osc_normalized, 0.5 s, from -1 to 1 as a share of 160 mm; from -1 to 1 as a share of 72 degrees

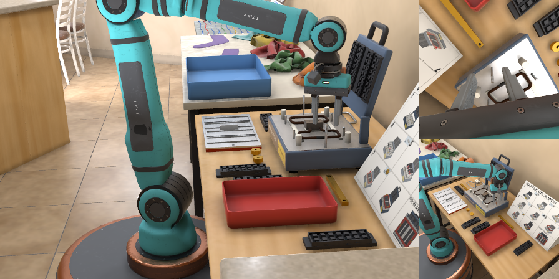R 521 52 156, 1 -1 -100, -100 0 -1, 44. Camera 764 -1367 639, -35 87 -35, 93 36 -3

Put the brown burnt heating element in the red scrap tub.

[-0.311, 0.624, -0.049, 0.002, 0.004, -0.595, 0.19]
